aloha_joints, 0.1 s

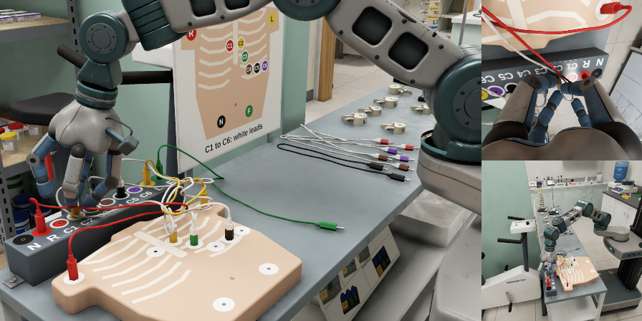R joints 21 -50 50 63 -7 50 -7, 703 252 94, 22 22 -95, 71 64 31, 46, tips 0 -25 162, 10 0 154, 0 41 158, -10 0 154. Torso joints 549. Base. Camera 35 651 459, 58 -72 -39, -78 -63 0
[0.361, -0.875, 0.877, 1.097, -0.126, 0.864, -0.117, 0.29, 0.000, -0.025, 0.162, 0.010, 0.000, 0.154, 0.000, 0.041, 0.158, -0.010, 0.000, 0.154, 0.549, 0.000, 0.000, 0.000]

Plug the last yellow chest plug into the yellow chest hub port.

[0.357, -0.870, 0.872, 1.098, -0.127, 0.880, -0.116, 0.29, 0.000, -0.025, 0.162, 0.002, 0.000, 0.150, 0.000, 0.042, 0.157, -0.002, 0.000, 0.150, 0.549, 0.000, 0.000, 0.000]
